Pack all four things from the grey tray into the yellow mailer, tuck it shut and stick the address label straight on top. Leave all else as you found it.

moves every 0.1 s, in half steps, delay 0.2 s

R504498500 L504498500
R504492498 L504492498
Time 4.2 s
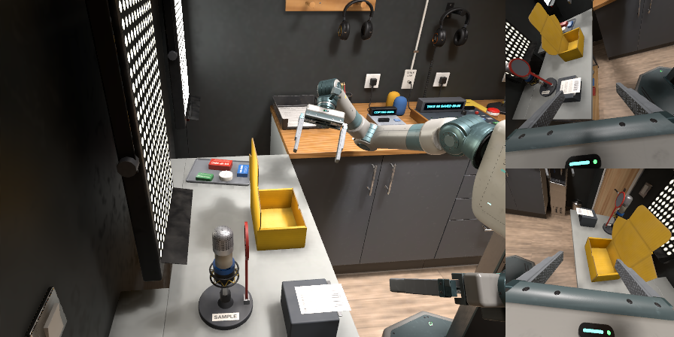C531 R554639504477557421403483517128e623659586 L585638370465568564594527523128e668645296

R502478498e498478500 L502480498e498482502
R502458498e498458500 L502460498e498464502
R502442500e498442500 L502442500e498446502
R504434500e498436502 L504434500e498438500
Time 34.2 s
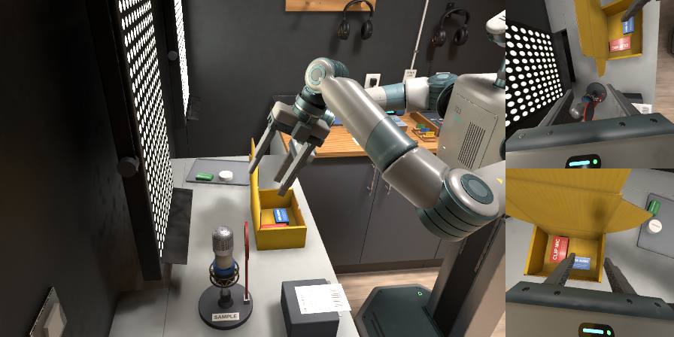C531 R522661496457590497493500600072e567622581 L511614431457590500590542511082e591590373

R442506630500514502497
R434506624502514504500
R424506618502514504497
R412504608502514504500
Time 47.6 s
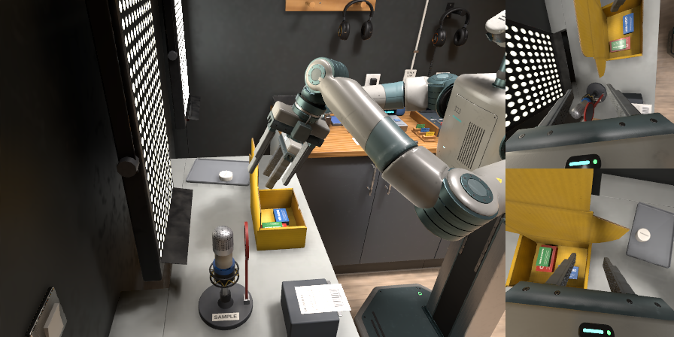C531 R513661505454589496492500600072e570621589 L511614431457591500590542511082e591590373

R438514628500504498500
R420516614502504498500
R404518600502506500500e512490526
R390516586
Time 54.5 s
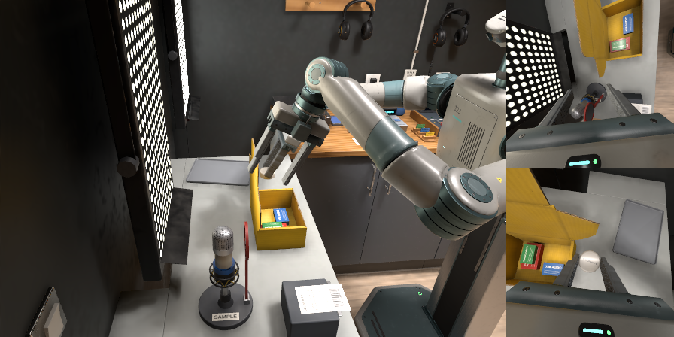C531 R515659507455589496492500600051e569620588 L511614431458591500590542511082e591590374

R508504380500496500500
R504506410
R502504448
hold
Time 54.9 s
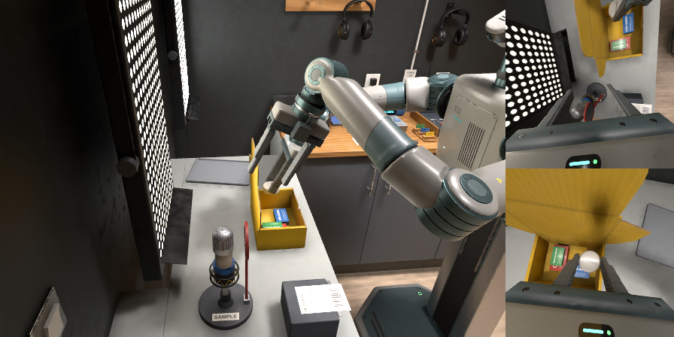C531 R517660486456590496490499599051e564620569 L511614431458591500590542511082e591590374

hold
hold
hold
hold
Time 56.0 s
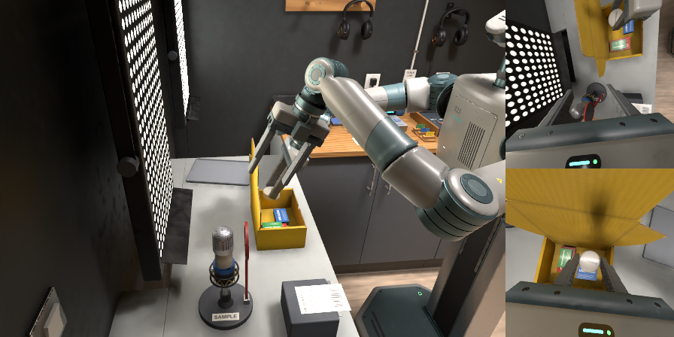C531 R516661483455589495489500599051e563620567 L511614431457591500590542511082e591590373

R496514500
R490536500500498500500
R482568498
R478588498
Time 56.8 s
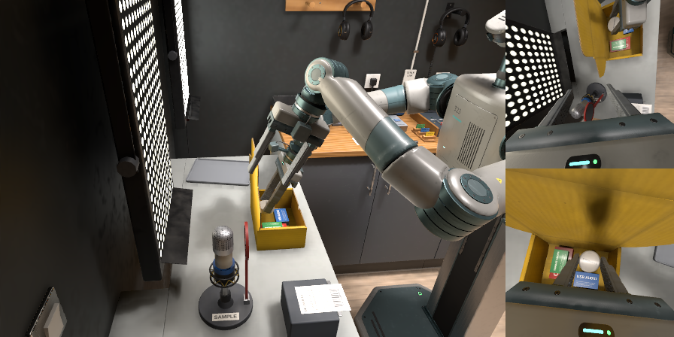C531 R512678483456590495489500599051e566629567 L511614431458591500590542511082e591590373

R500532502
hold
hold
hold
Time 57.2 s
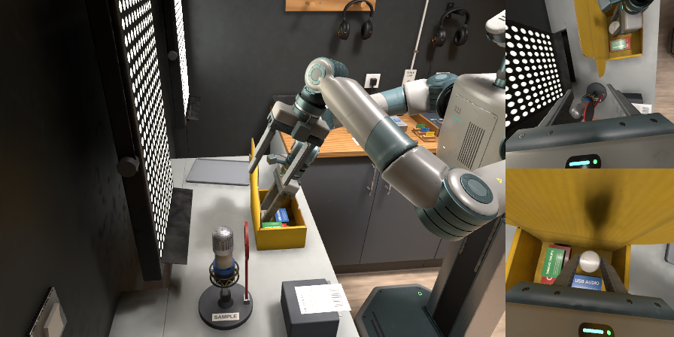C531 R511685483456589495489500599051e567633567 L511614431457591500590542511082e591590373

hold
R502496500500500500511 L500504504498500494491
R502494500 L498514508498500488472
R504478500 L494528516500500478500e478488538
R506458502498502502500 L492540522500500470483e474480548
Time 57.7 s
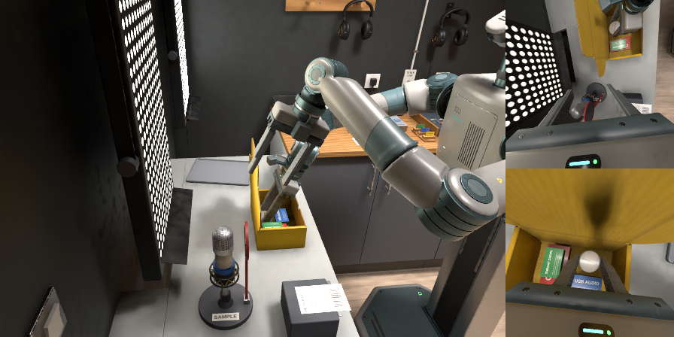C531 R511685483456589495489500599062e567633567 L511615431459591500591541511059e590590375

R512424502 L490548524500498464500e468478562
R522396504500500500500 L490550526500500460500e462478578
R526386504502494498500 L490550526500500460500e460480586
R526392506504486496497 L490546526500500462500e462480592
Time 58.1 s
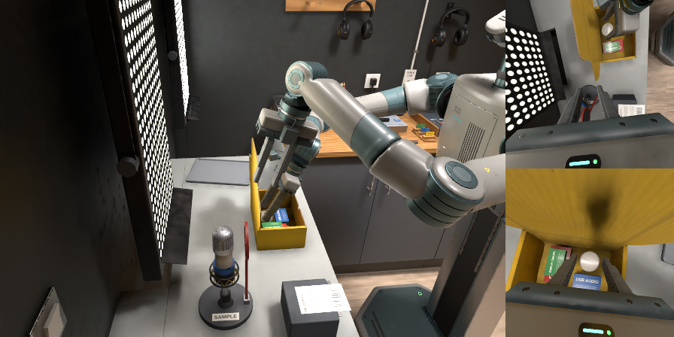C531 R512677482455589495489500599062e565628567 L509622434475597500596525511036e585586384

R520410508506474496500 L492536520500498470500e468486582
R516428512510464494497 L496526516500498478500
R512442518512458492500 L500514508
R510448522512456490497
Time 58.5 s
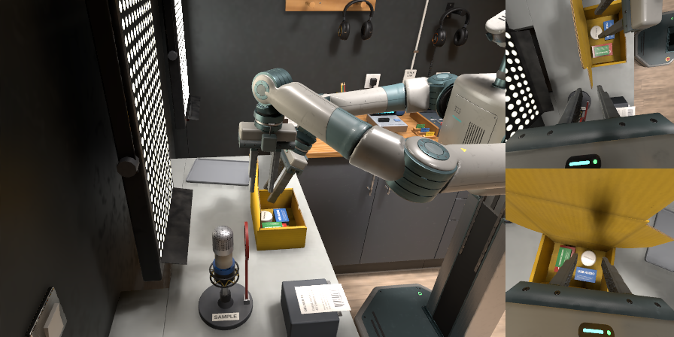C531 R516661483457590493480498598056e563618569 L507629438496600500599504511036e580584396

R510450526512456490500
R510450528512456490497
R510450528512454490500
R508454530512454490497
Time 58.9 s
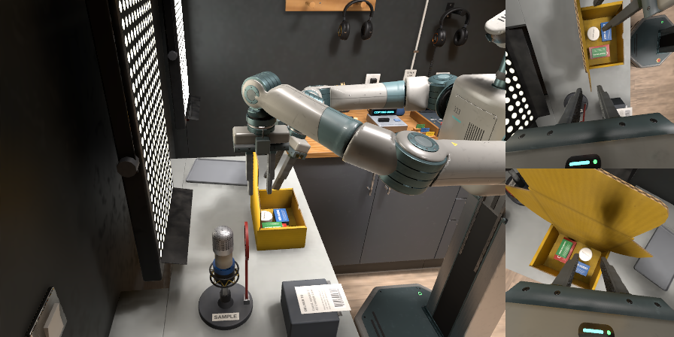C531 R517652487464593489456493590050e563611574 L507631439500600500599500512036e580584398

R506454532512454490500
R504456534512456490497
R500454534512456490500
R498456536512456490497
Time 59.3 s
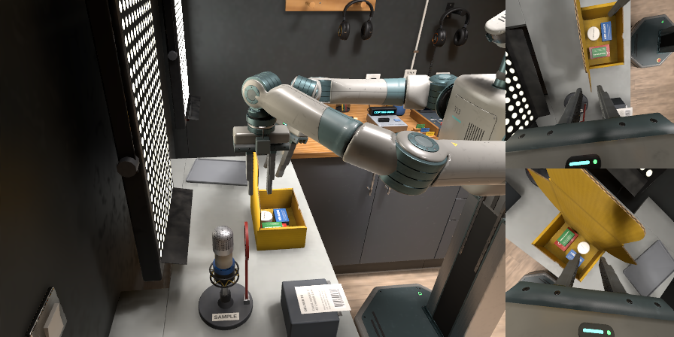C531 R518645492473595487434491574044e564605577 L507631439500600500599500512036e580584398

R494458536512454492500
R490462538512454492497
R482464536512456492500
R478466534512456490500e498456488
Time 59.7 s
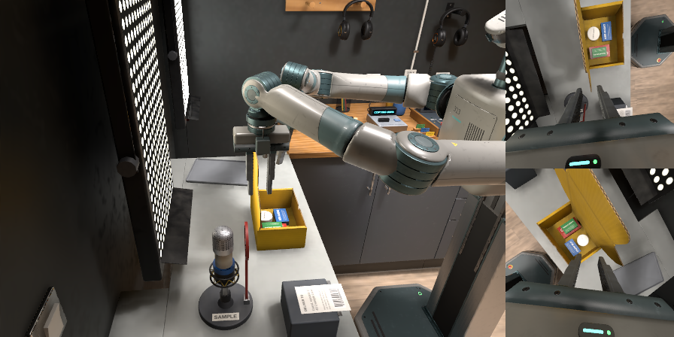C531 R517638498481597488417490554038e564599579 L507631439500600500599500512036e580584398

R470472530512456490500e498448482
R464476526512454492500e496448474
R458482522512454492500e492458458
R454486518512454492497e492460448
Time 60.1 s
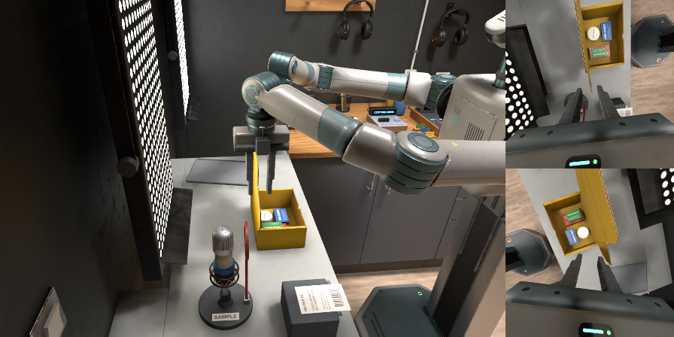C531 R513633504490599491405493531038e564592577 L507631439500600500599500512036e580584398

R452492514512456492500e490460436
R452492510512458492500e496464434
R460494508510464494500
R472494506508472496500
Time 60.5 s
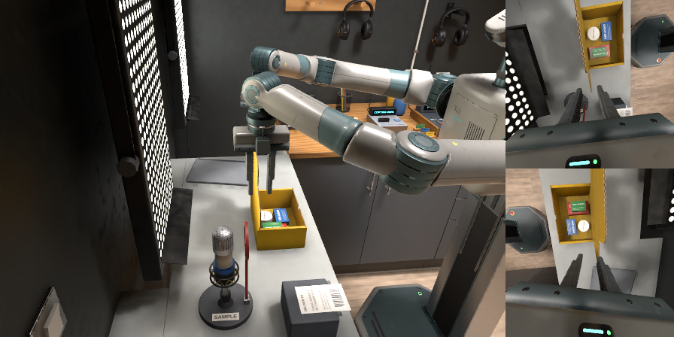C531 R505631507497600496400497505035e563585569 L507631439500600500599500512036e580583398

L504498502
hold
R500498502
hold
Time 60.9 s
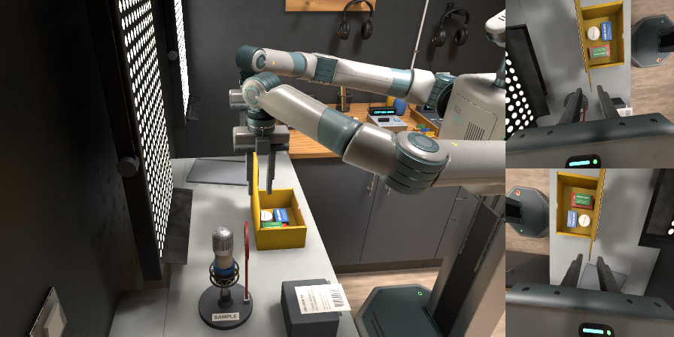C531 R500631507500600499401500490035e562583563 L507631439500600500599500512036e580583398

hold
hold
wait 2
R504498498 L504498496
hold
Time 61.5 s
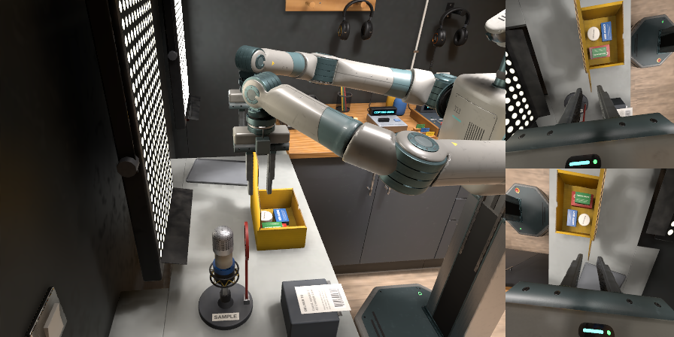C531 R500631507500600500401500489035e562583563 L507631439500600500599500512036e580583398

hold
hold
hold
hold
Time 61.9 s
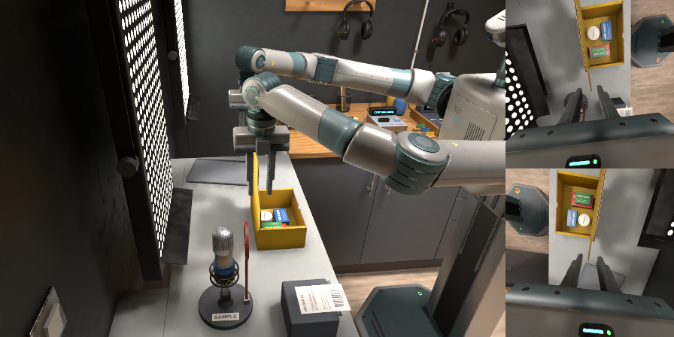C531 R500631507500600500401500489035e562583563 L507631438500600500599500512036e580584397

R502514502500498500497 L504514502500500500497
R502532502 L504532502
R500554502 L504556502500502500497
R500566500 L502566502
R502566500 L502566502502502500497
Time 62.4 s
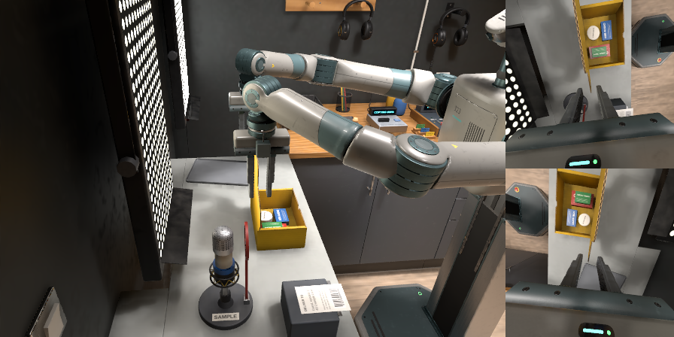C531 R500635507500600500401500489035e562585564 L507635439500600499599500511031e580586397

R502556500 L504556502
R504536500500500500497 L504534500500500500497
hold
R504504500500500500497 L504502500500500500497
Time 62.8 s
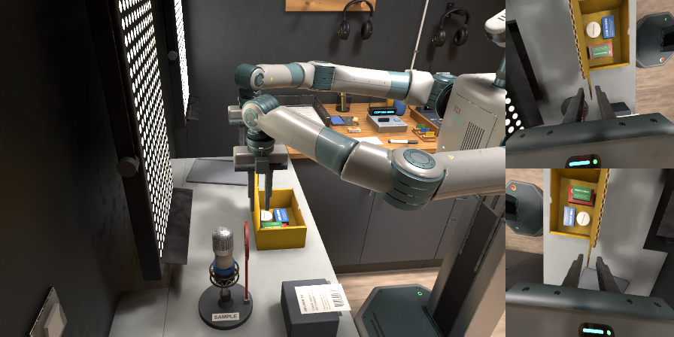C531 R499645507500600500401500489029e561591565 L507645439500600500599500511025e580592395

hold
R502498500500500500497 L502498502500500500497
hold
R504498500500500500497 L502498500500500500497
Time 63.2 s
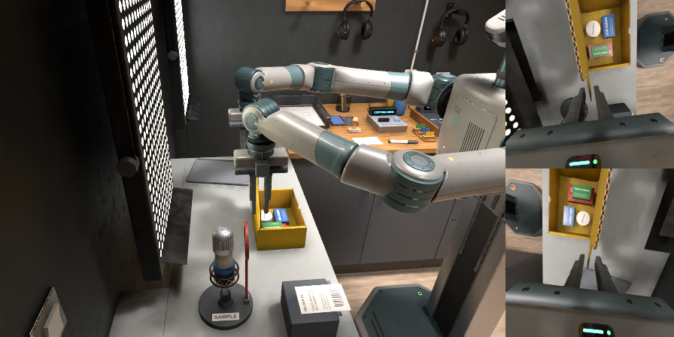C531 R499646507500600500401500489023e561591565 L507646439500600500599500511019e580592395

hold
R504498502500500502497 L504496500500500500497
hold
R502498500500500500497 L504498502500500500497
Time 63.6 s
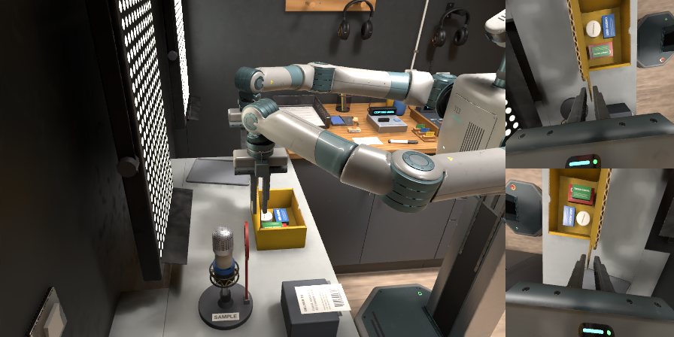C531 R500646507500600500401500489017e561591565 L507646439501600500599499511013e580592395

hold
R504498500500500500497 L502498500500500500497
hold
R504498500500500500497 L504498500500500500497
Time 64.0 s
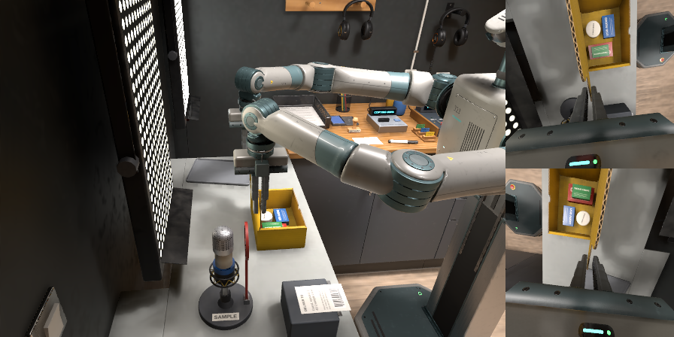C531 R499646507500600500401500489011e561591565 L507646439501600500599499511003e580592395

L504498500
R502498500500500500497
hold
hold
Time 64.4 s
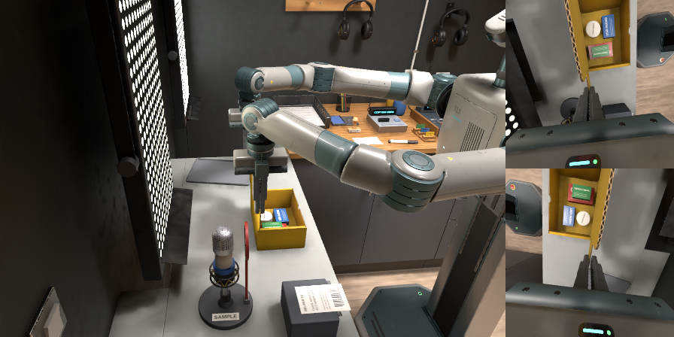C531 R500646507500600500401500489002e561591565 L507646439501600500599499511002e580592395

L502498500500500500507
hold
hold
hold
L504498500500500502507
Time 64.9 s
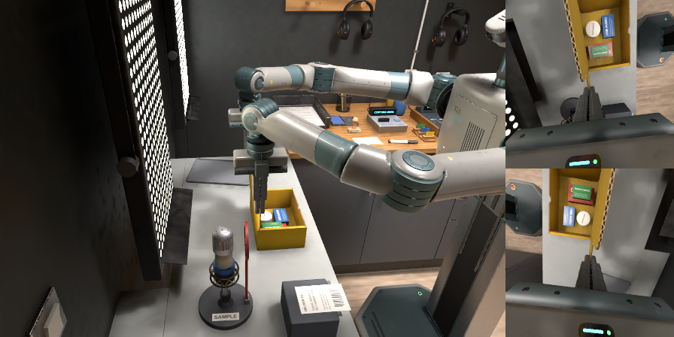C531 R500646507500600500401500489002e561591565 L507646439501600500599499511002e580592395

hold
hold
L504498500500500500500
hold
hold
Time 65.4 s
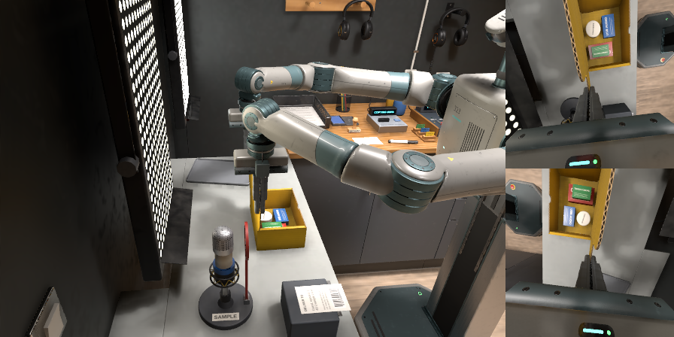C531 R499646507500600500401500488002e561591565 L507646439500600500599500511002e580592395

R506496500500506500500 L504498502500494500500
R510496500500514500500 L508498502500486500500
R514496500500526500500 L512496502500472500500
R518496500500538502500 L516496504500462500500
R522498500500544500500 L520496506500456500500
R522498498500548500500 L520498508500454500500
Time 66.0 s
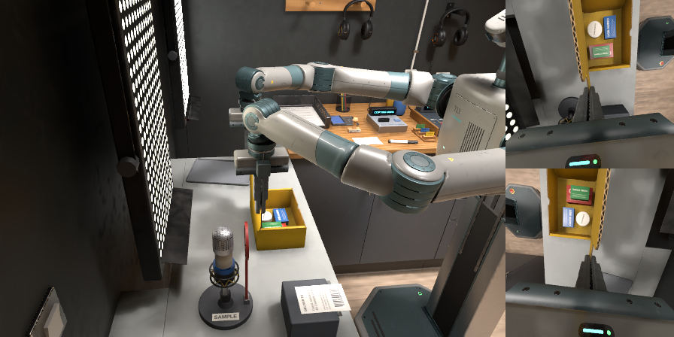C531 R501646507500600500400500498002e562591566 L508646439500600500598500520002e580592394

R522498496500548500500 L520498508500452500500
R522498496500548500500 L520498510500452500500
R522498494500548500500 L520498512500452500500
R522498494500548500500 L520498512500452500500
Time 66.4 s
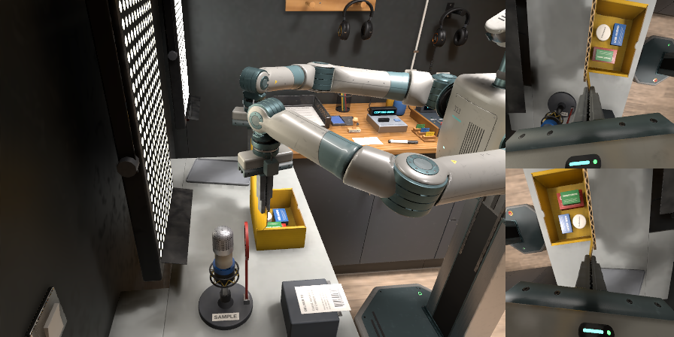C531 R504646507500600500403500524002e562592569 L511646440500600500589500545002e581593392

R520498492500548500500 L518498514500450500500
R520496490500548500500 L518496514500452500500
R518496490500548500500 L516496514500452500500
R518498488500548500500 L514496516502452500500
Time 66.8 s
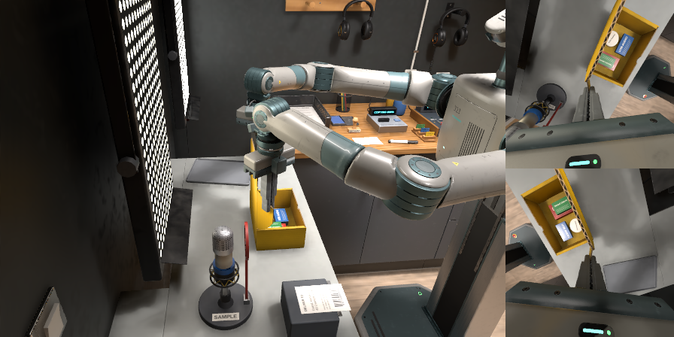C531 R507646506500600500413500550002e562592570 L514646442500600500573500568002e581593391

R518498488500548500500 L514498516502452500500
R518498486500548500500 L512498518502452500500
R516498486500548500500 L512498518500452500500
R514498484500548500500 L510498518500452500500
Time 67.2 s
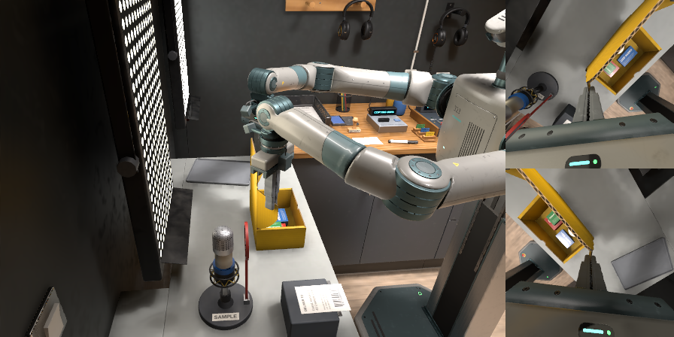C531 R509646504500600500430500571002e562592570 L516646444500600500552500585002e581594391

R514498484498548500500 L510498518500452500500
R514498484498548502500 L510498520500452502500
R516500484498548504500 L512500520502452504500
R516500484498548508500 L512500520502452508500
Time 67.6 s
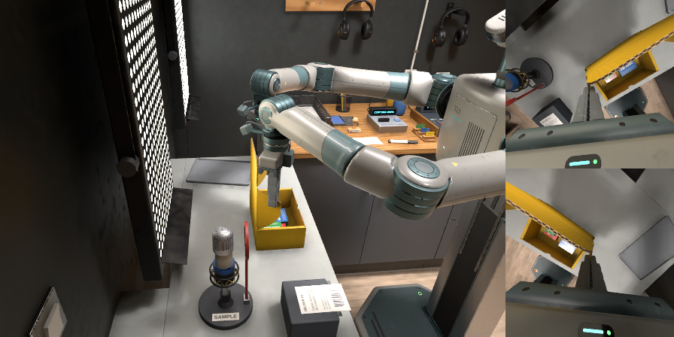C531 R511646501500600500452500588002e562593569 L517646447500600500527500596002e581594392

R518502484496546512500 L514502520502454512500
R520504484494544516500 L516504520500456516500
R524510488494538522500 L520510518500460522500
R526514492492532530500 L524514514500468530500
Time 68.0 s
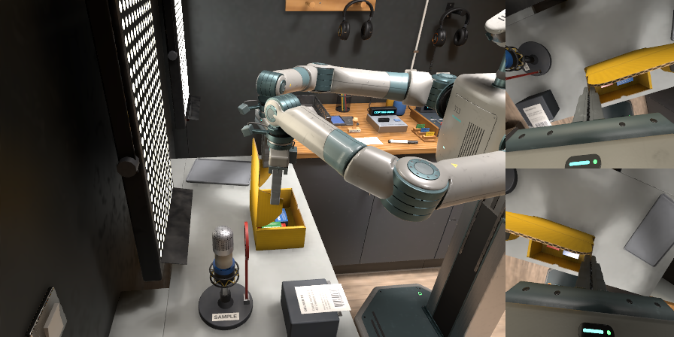C531 R513646499495600499477499597002e562593571 L518646450495600500500500600002e581595390

R530520496492522536500 L530520510500480536500
R534524500492512542500 L534522508498488542500
R534528504494504546500 L534526504496496544500
R534530506496498546500 L534530502494502546500
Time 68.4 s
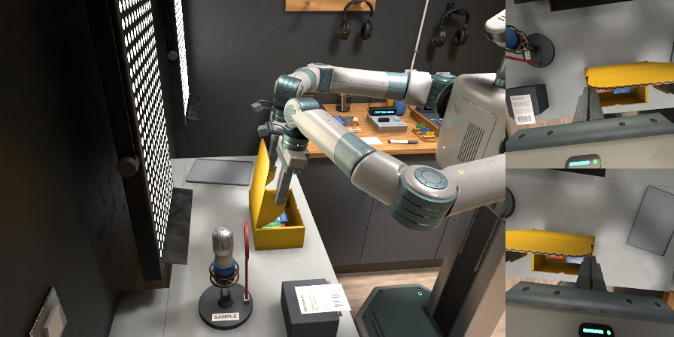C531 R517649497477597498494501600002e564596578 L522649452477597497484499599002e585597383

R530532508496494546500 L532532500492506544500
R526534508498494544500 L528532500492506542500
R522528506498494536500 L522528500494504536500
R516520504498496528500 L516520500496502528500
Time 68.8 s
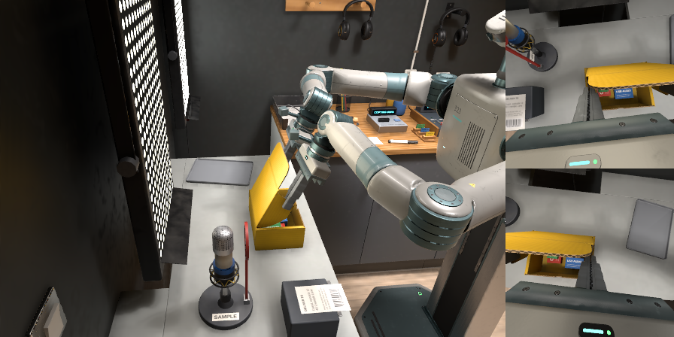C531 R522654498452587495492502600002e566601586 L527654453452588494485498599002e589603377

R510512502 L512512500498502516500
hold
hold
R504500502500502500500
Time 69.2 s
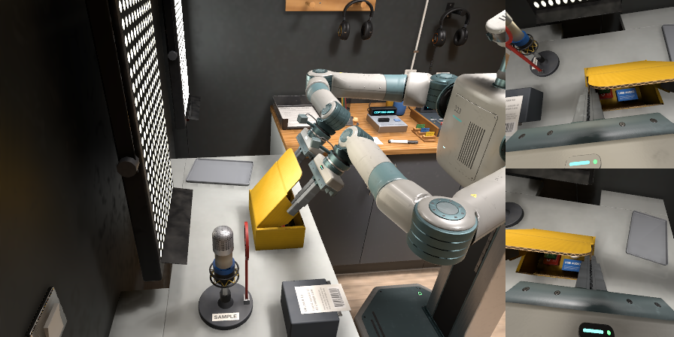C531 R524658498439579493490501599002e567605588 L529658453439579493488499599002e590606375

hold
hold
hold
R502498500 L502498500500498500516
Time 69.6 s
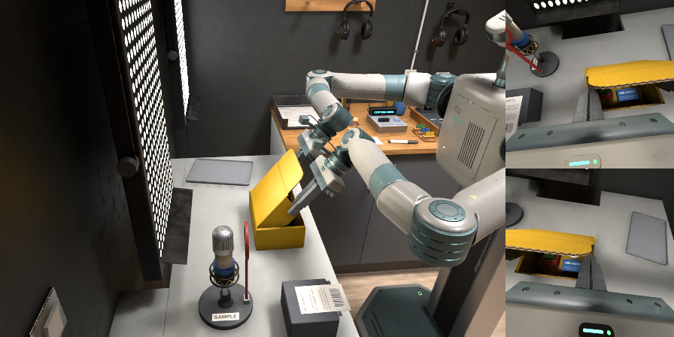C531 R525658498439579493490501599002e567605588 L530658453439579493488499599002e590606375

hold
hold
hold
L508488502
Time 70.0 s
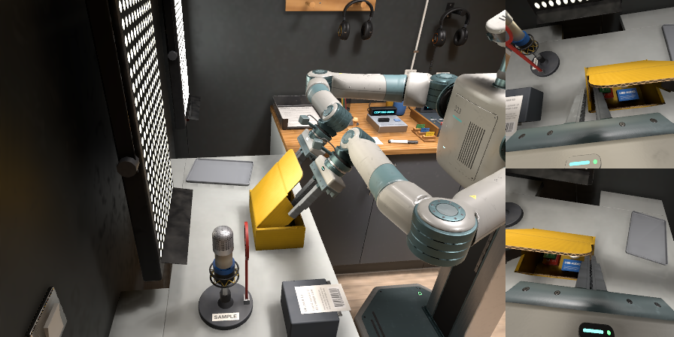C531 R525658498439579493490501600002e567605588 L530658453439579493487499599018e590606375

L520474502
L538452494
L558432476
L566414462498506494505
L564404454496514484500e538426448
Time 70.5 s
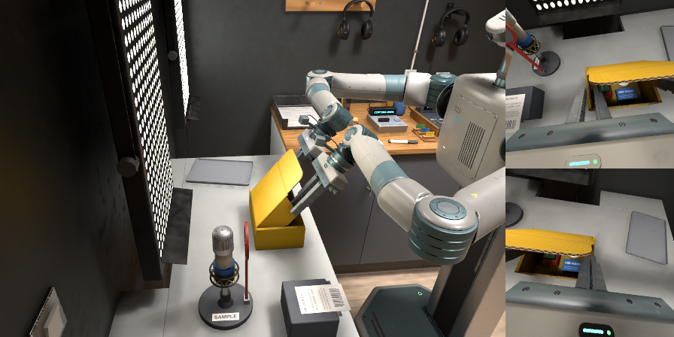C531 R525658498439579493490501600002e567605588 L533653453439579493487499599018e591603373

L552394462494522474507
L536386482494526466500
L518382510492528462505
L500384538492530460500
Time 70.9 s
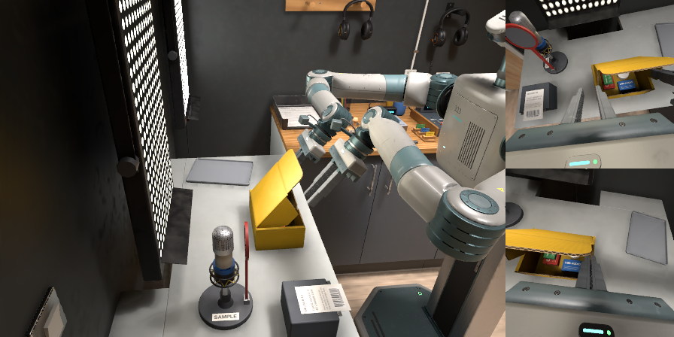C531 R525658498439579493490501600002e567605588 L542638446446584496495502600029e596590366

L484402564492530462500
L470428584492530462500e448430606
L464468592492530464500e448442614
L464512590492528464500e448474612
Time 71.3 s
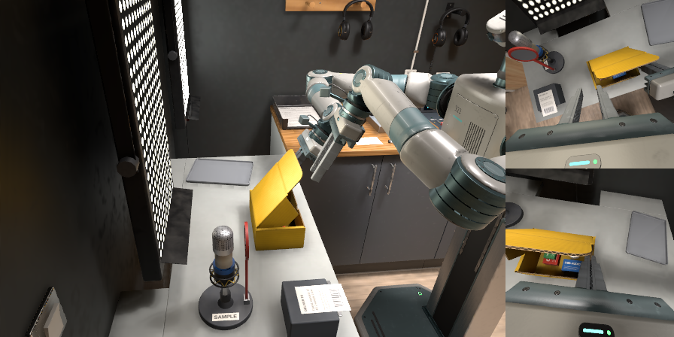C531 R525658498439579493490501600002e567605587 L542620452465594499513506599034e591578377

L474544570494524472500e456506588
L486558542496516482500
L500554518
L514542504
